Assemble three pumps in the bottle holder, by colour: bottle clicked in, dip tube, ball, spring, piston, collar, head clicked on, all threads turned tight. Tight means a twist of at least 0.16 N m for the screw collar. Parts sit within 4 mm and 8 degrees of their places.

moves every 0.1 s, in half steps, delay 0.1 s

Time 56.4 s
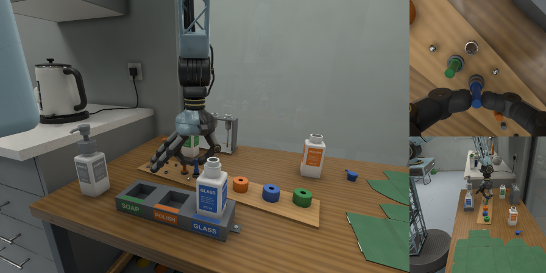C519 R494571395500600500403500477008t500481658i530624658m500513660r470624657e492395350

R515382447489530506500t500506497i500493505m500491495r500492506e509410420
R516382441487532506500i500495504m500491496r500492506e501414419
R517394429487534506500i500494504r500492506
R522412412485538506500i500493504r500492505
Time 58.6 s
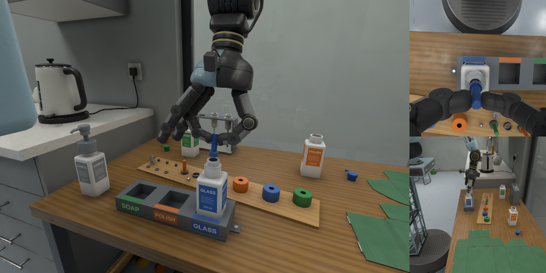C519 R505538348487597481407495537006t500482657i530601674m500512659r470599675e498365316

R499504496500500498500
R502504502
R501506504502500500500
R501506504506500499500
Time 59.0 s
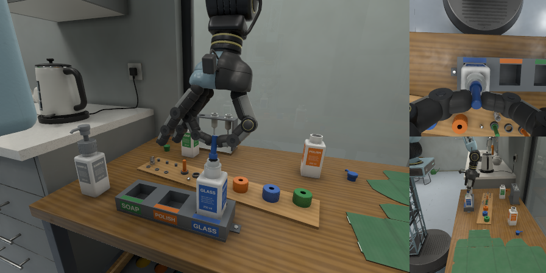C519 R505539347488597481407496537006t500482657i530601674m500512659r470599675e498365317

R500504498513500494500
R499504494519500491500
R495506491523500491500
R497506490523500491500
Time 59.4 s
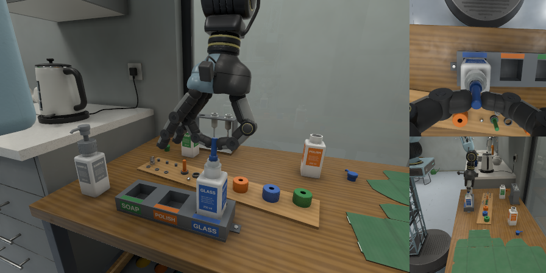C519 R505541347492599491407496537006t500482657i530601674m500512659r470599675e497364315

R497502494517500494500
R497500496512500496500
hold
hold
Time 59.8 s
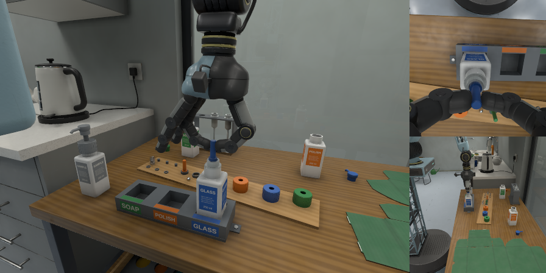C519 R504541346496600502407495536006t500482657i530601674m500512659r470599675e497362312

hold
R498504500
R500508500
R500508500
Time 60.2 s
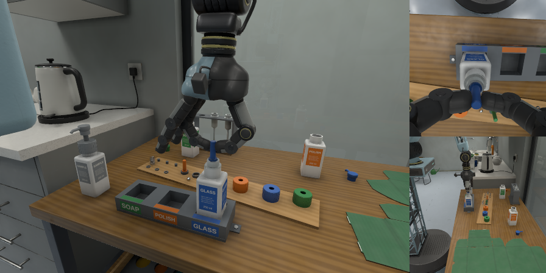C519 R504542346496600502407495536006t500482657i530601674m500512659r470599675e497362312

R500508500
hold
hold
hold
